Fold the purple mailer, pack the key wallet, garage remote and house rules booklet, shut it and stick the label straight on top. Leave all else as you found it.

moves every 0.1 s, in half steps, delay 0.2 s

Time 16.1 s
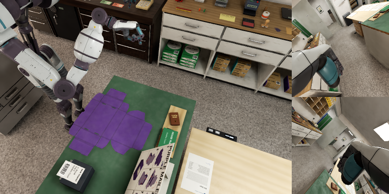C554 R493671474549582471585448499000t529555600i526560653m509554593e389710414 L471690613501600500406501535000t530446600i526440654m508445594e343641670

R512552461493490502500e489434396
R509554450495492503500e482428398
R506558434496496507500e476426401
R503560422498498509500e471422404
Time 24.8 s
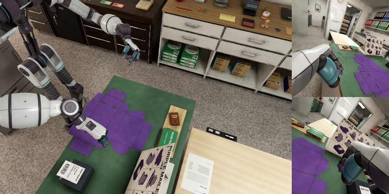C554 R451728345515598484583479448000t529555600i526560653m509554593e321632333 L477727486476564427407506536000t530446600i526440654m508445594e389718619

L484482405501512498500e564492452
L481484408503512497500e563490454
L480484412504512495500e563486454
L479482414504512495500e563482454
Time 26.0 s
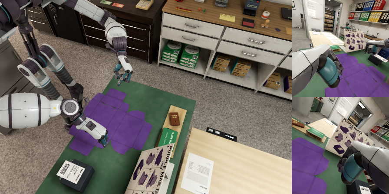C554 R451728345515598484583479448000t529555600i526560653m509554593e321632333 L464718433465573441420510559000t530446600i526440654m508445594e428707589

L482494453509508489500e551452462
L484498457510508488500e548452462
L487496463510508488500e545450462
L489498467510506488500e543448465
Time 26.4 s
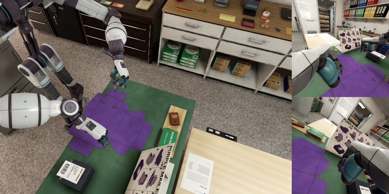C554 R450728345515598484583479448000t529555600i526560653m509554593e321632333 L460717422467579448425511565000t530446600i526440654m508445594e439698580

L493502471510506488500e540446466
L496502473510506488500e537446466
L498502477512506486500e534444469
L500504482512504486500e533444470
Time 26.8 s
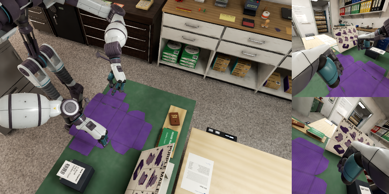C554 R450728345515598484583479448000t529555600i526560653m509554593e321632333 L458717415472585456429513569000t530446600i526440654m508445594e448687573

L504502485510504485500e530444473
L508504488510504488500e528444474
L511504491510502488500e525444474
L514502493510502485500e524442475
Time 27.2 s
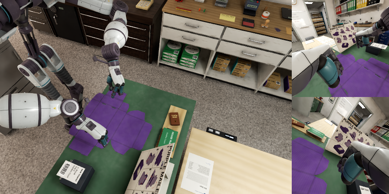C554 R450728345515598484583479448000t529555600i526560653m509554593e321632333 L458718411480591464433514573000t530446600i526440654m508445594e455676566

L515502497510502485500e521444478
L517502499509502487500e518446479
L518502500509500487500e517448480
L520502501509500487500e514448480
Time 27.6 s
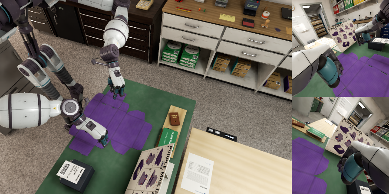C554 R450728345515598484583479448000t529555600i526560653m509554593e321632333 L461719410488595470436516575000t530446600i526440654m508445594e460664562

L523500504509500487500e513450482
L525498505509500487500e511450483
L523500507509500489500e510454485
L523498507508500488500e509456487
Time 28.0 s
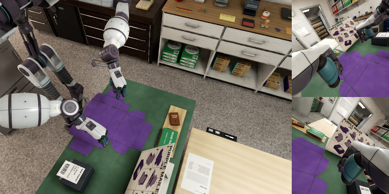C554 R451728345515598484583479448000t529555600i526560653m509554593e321632333 L466719410498597476438517576000t530446600i526440654m508445594e463654558

L523496507506500490500e508456488
L523498507506500490500e506460487
L525496508506498490500e505462488
L523496509506498490500e503464490
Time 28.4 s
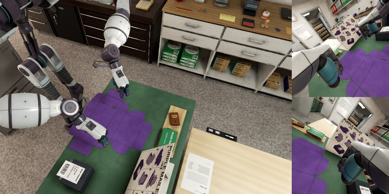C554 R451728345515598484583479448000t529555600i526560653m509554593e321632333 L471719412506598481439518577000t530446600i526440654m508445594e465645555

L522494508505500491500e502466491
L522494508505500491500e502468491
L520494507505498494500e502472491
L518496507505498494500e501476493
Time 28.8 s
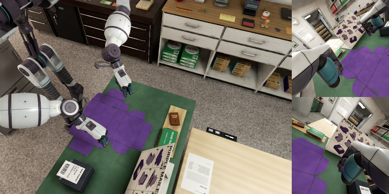C554 R450728345515598484583479448000t529555600i526560653m509554593e321632333 L476718414513598485440520577000t530446600i526440654m508445594e465637553

L516496506504500493500e501478496
L513496506502500494500e501478496
L510498506503500497500e501484496
L512496505503500497500e500486497
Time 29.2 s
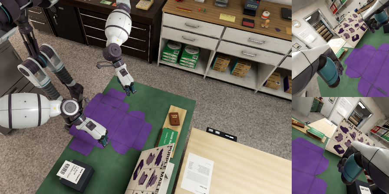C554 R451728345515598484583479448000t529555600i526560653m509554593e321632333 L481717415518598488440520578000t530446600i526440654m508445594e466632552

L510496503501500496500e500488497
L506498502
L503500503501500498500
hold
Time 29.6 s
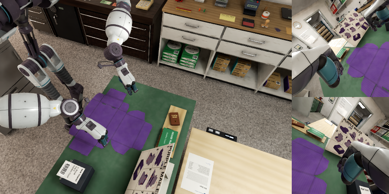C554 R451728345515598484583479448000t529555600i526560653m509554593e321632333 L483716417521597489441521578000t530446600i526440654m508445594e466629551

hold
hold
R503524500 L503542500
R507548501501498498500 L507582501e499556492
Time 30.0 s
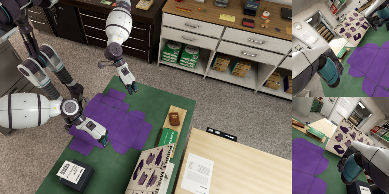C554 R451728345515598484583479448000t529555600i526560653m509554593e321632333 L484716417521597490441521578000t530446600i526440654m508445594e466628551

R509566502501496498500 L509610502500502500500e498574490
R510560501501496496500 L513602500e494572492
R507562504501498496500 L507600498497502497500e489574491
R502564507 L498594499e488572490
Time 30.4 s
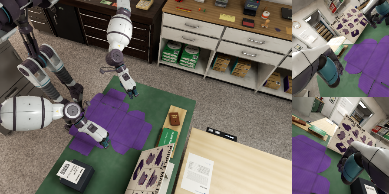C554 R451737345515598485583479448000t529555600i526560653m509554593e324636333 L485730417521597490441521578000t530446600i526440654m508445594e466638550

R500542506501498498500 L496562499e492550494
R500514500 Le496520499
hold
L499500502
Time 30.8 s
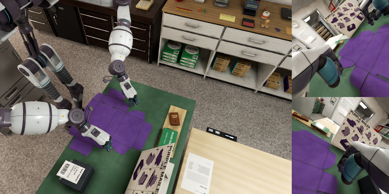C554 R453748346517598486583478449000t529555600i526560653m509554593e328641334 L485747417522597489442522579000t530446600i526440654m508445594e464651548

hold
hold
R502512504 L497514497
R501528508 L494528495
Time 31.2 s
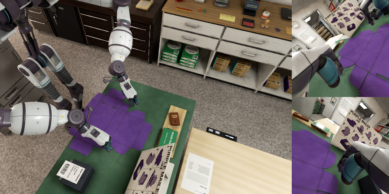C554 R453748346518598486584478450000t529555600i526560653m509554593e327641334 L486748417522597489442522578000t530446600i526440654m508445594e463651548

R498538512500500497500 L491536495498500499500
R500532513 L492530494e495524490
R500518521 L485518487
R500508531i499503501 L476508479
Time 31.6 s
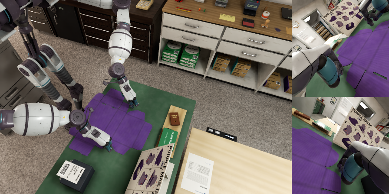C554 R453753348518597486583478450000t529555600i526560653m509554593e329644335 L485753416522597489442522578000t530446600i526440654m508445594e463655547

R501508535500498500500i499503501e514504502 L472508474501500498500
R502508538e516504503 L476508479
R507508548e520508504 L485508508
R511508562i500497499e528512508 L498508543500500500500
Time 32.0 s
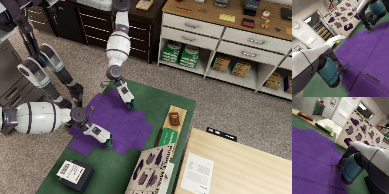C554 R453754353520597486583476450000t529555600i525564655m509554593e331645335 L481754413523596488442524578000t530446600i526440654m508445594e462658543

R511508570500498500500i501496499e533514510 L508508565498500499500
R513508571i501494498e535514511 L512508573
R513508571i501494498e536514510 L510508572501498498500
R511508567i501493498e538514511 L510508569i500502499
